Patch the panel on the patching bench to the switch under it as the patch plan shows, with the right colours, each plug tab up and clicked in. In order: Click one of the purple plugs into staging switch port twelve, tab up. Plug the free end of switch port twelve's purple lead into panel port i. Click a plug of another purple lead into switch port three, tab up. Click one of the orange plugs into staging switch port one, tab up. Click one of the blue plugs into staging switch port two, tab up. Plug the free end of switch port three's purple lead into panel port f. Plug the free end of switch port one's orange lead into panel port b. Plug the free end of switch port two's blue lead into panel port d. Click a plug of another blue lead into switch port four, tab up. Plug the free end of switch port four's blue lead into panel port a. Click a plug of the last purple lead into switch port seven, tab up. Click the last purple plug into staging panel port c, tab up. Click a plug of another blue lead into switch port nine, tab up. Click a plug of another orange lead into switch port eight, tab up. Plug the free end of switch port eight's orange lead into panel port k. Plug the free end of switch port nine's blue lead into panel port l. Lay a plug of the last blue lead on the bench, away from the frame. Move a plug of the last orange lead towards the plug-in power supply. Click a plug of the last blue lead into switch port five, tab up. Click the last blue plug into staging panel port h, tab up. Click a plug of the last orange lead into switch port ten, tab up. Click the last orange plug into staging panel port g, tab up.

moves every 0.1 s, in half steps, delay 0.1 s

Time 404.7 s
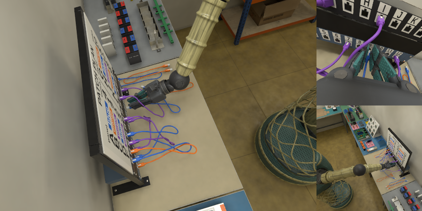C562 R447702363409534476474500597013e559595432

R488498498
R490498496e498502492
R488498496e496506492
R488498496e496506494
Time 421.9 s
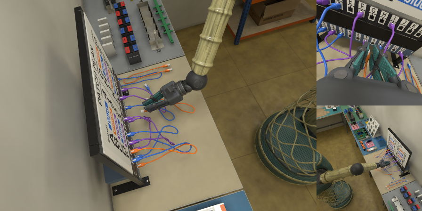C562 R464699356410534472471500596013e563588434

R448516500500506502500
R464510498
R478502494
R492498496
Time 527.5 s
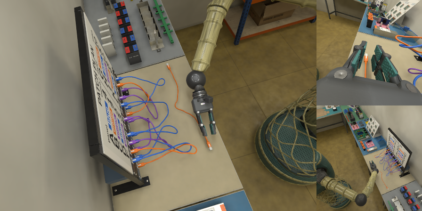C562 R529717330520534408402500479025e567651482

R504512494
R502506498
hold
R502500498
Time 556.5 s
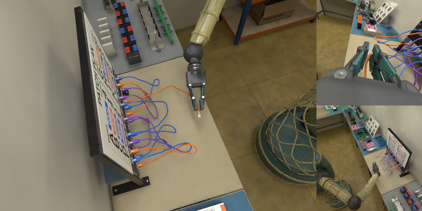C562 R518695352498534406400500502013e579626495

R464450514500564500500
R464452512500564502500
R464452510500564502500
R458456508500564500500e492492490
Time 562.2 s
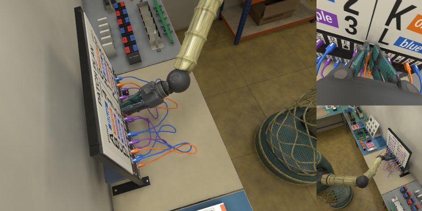C562 R447679345410536476474500597013e558614455

hold
hold
R504500498500500500512
hold
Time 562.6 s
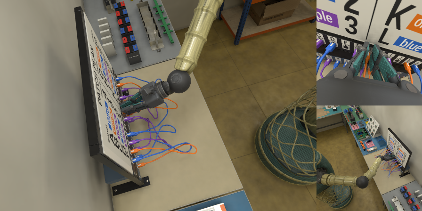C562 R447679345410535476474500597013e557615455

hold
hold
R500498500
hold
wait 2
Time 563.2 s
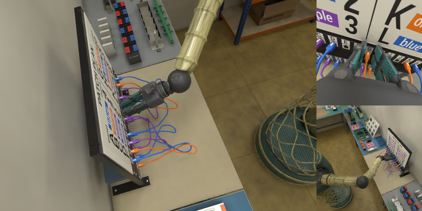C562 R448679346410535476474500597025e558615455

R508492500
R518484504
R530478508
R536476508
R534478506
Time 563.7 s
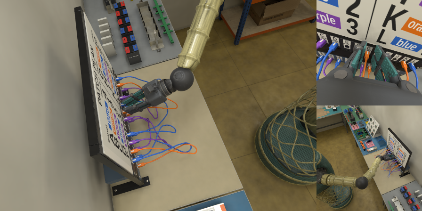C562 R451677347410535476474500597025e559613458

R532482506
R548478508
R568470508
R582468502
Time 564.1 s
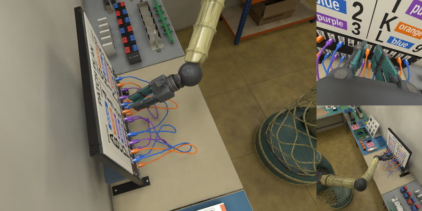C562 R461672348410535476474500597025e563610465

R586468494
R586470490500500500500
R580472492
R552482496
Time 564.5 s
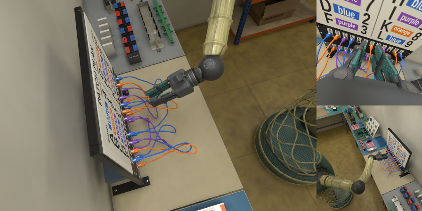C562 R477666348410535476474500597025e566608470

hold
R500502496
hold
hold
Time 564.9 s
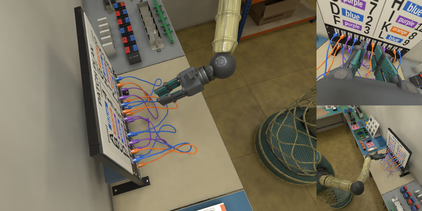C562 R484664347410535476474500597025e567606471

hold
R538486496500500500540
R572476492500500502540
R588470490500500502540
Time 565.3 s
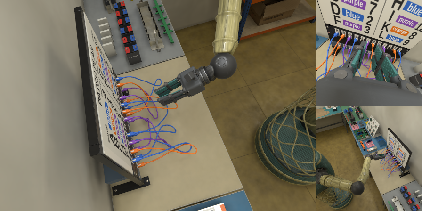C562 R486663347410535476474500597031e568606471

R580476488500500500540
R558486490500500500540
R534492494500500500531
R518496496
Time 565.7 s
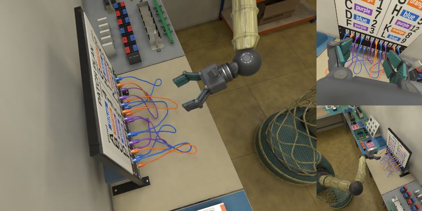C562 R503658344409534475474500596110e570603473

hold
R502500498
hold
R502500500
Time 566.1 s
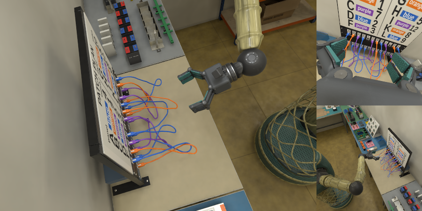C562 R505658344409534475474500596112e570602472

hold
hold
hold
hold
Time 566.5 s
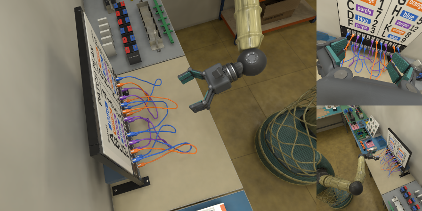C562 R505658344409534475474500596112e570602472

hold
hold
hold
hold
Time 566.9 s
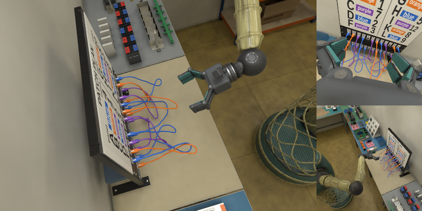C562 R505658344409534475474500596112e570602472

done
